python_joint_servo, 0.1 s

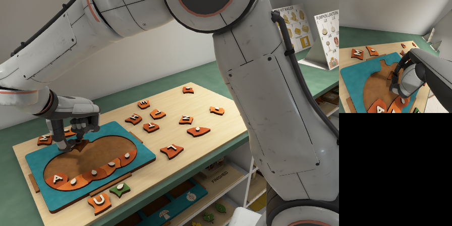R joints -11 21 99 -67 80 91, 640 -43 877, 4 -5 -100, 13 -99 6, 5, tips 25 48 155, 26 84 157, 9 64 89, -15 60 79, -31 59 72. Torso joints 397. Base. Camera 110 336 1313, 43 -75 -50, -87 -49 -3
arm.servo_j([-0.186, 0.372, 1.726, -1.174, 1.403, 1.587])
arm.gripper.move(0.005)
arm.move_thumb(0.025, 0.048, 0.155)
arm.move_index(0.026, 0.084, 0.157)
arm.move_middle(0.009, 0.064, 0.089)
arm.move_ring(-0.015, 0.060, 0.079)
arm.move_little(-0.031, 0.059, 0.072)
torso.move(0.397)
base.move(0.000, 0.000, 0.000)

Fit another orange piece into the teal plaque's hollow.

arm.servo_j([-0.250, 0.499, 1.558, -1.171, 1.764, 1.673])
arm.gripper.move(0.000)
arm.move_thumb(0.025, 0.054, 0.152)
arm.move_index(0.027, 0.078, 0.154)
arm.move_little(-0.030, 0.059, 0.073)
